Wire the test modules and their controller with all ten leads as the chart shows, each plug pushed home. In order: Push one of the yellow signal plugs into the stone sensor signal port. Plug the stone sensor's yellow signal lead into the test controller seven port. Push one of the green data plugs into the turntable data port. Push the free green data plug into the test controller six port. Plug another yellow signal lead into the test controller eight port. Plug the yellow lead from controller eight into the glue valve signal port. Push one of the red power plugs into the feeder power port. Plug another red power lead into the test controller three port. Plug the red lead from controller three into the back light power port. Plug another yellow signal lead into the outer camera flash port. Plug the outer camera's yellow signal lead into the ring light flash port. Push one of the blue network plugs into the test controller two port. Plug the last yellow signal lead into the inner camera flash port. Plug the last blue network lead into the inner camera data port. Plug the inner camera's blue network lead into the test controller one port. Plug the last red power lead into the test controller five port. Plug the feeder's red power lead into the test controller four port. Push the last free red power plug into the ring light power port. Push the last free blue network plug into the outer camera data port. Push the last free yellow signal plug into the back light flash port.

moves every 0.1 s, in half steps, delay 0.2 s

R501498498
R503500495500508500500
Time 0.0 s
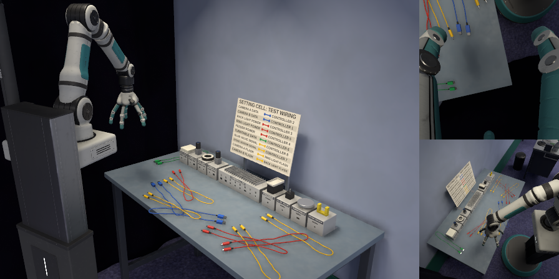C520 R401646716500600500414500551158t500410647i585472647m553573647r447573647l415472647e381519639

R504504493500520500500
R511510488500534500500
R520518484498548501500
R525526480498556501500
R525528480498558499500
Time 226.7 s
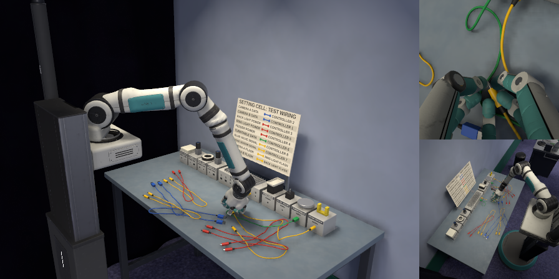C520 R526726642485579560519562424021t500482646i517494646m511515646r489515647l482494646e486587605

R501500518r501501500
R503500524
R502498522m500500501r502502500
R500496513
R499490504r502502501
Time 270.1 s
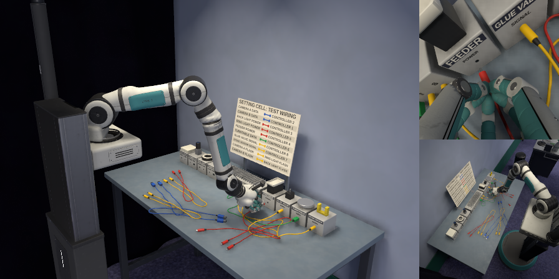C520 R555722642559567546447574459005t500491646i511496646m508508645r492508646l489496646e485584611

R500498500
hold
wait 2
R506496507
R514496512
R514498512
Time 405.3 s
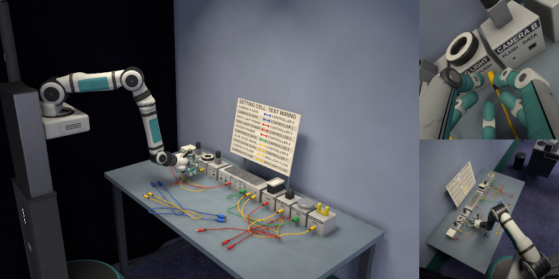C520 R480717736569545556465589471030t500477647i522493646m514519647r486519646l478493647e412590698

R480470477495474506500t500505500i496502500m497496500r503496500l505502500
R471466459492462507500t500502500i498501500m499498500r502498500l502501500
R461470447490454507500t500505498i495502498m497495498r503495498l505502498
R457476440488450510500t500501500i498500500m499499500r501499500l502500500
R454482437486448508500
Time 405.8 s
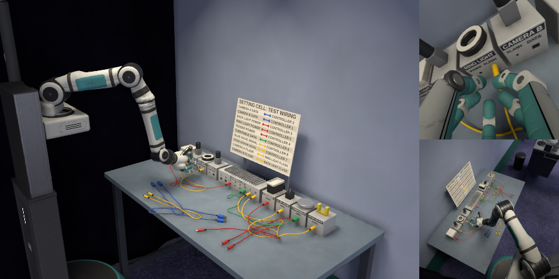C520 R475712731555550566469586461023t500480647i519494646m512516647r488516647l481494647e411584691

R451488435483446507500
R449492434483444507500
R451494433483442505500
R449498434482442503500
R448502438482444501500
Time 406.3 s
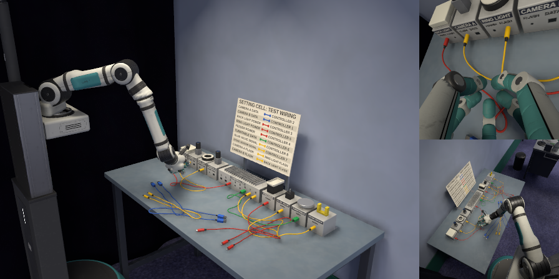C520 R462709715517563576488578439021t500482647i517494646m511515647r489515647l483494647e409577675

R449506442481444499500
R452510450483444499500
R451516456482444497500
R460520470484452496500
R473520487488464495500
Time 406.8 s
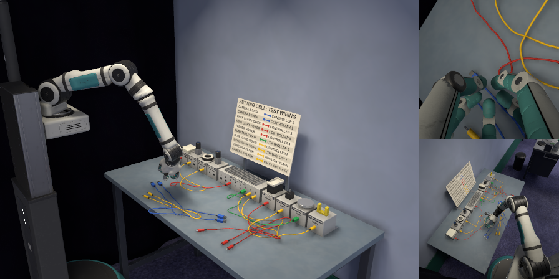C520 R448711699481574564523567429021t500482647i517494647m511515647r489515647l483494647e408578670

R485514498493478498500
hold
hold
R488518522500498500500l499500500
R479540548500496500500t500498500i502500500m501501500r499501500l498500500
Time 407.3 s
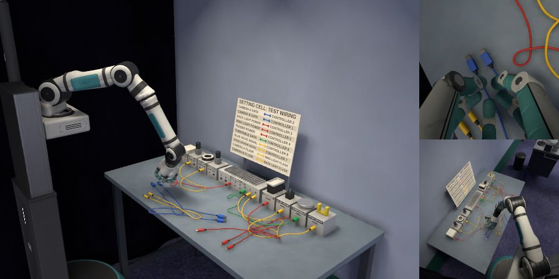C520 R443715696469579553540562432021t500482647i517494647m511515647r489515647l483494647e409579672

R472550561500494500500
R477546555
R483536534499498498500
R491526513
R496514501
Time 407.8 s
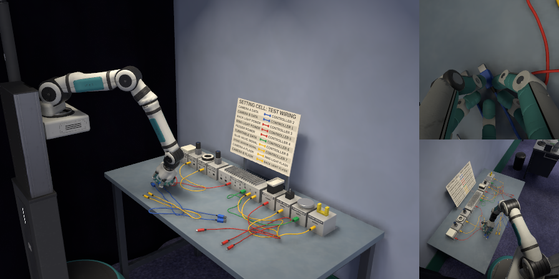C520 R438726708467579552542562433024t500480647i519494646m511516647r488516647l481494647e411585679

hold
Rm501504502r500504502
R494504502t500503500i498500500m499502502r501503502l502501500
Rt500506500i495501500m498499502r503500502l505502500
R494506502i495502500m497499501
Rt500506500i495502500m497498501r503499502l505502500
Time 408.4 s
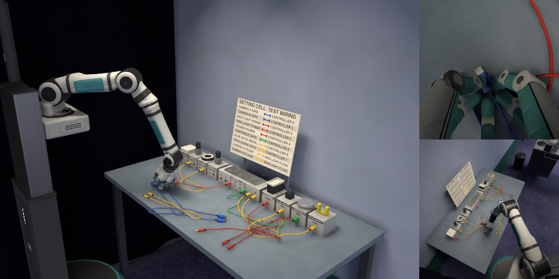C520 R438728708468579552543561433018t500481647i519494647m511512646r489512645l482494647e412588680

Rt500505500i495502500m500502501r500503502l505502500
Rt500503500m499502501r501502501l503501500
Rt500505497i493502496m495497498r504498498l507502496
Rt500506496i490503494m493494496r506494496l510503494
hold
Rr506495497
